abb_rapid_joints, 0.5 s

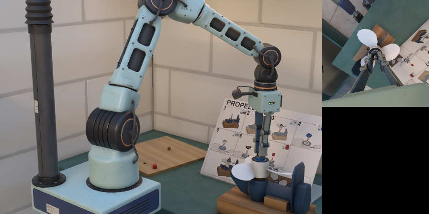R joints -7 25 -43 104 20 59 172, 440 -212 219, 0 1 -100, 59 81 0, 17. Torso joints 382. Base. Camera -878 -900 744, 75 61 -26, 63 -77 0
MoveAbsJ [-6.6,25.0,-43.1,103.9,19.9,59.3,171.7], vmax, fine, tool0;
g_MoveTo 17.3;
Set_torso [382.2];
Set_base [0.0,0.0,0.0];

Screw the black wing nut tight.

MoveAbsJ [-7.2,25.3,-43.9,103.6,20.4,59.7,172.1], vmax, fine, tool0;
g_MoveTo 32.5;
Set_base [-0.1,-0.1,0.0];
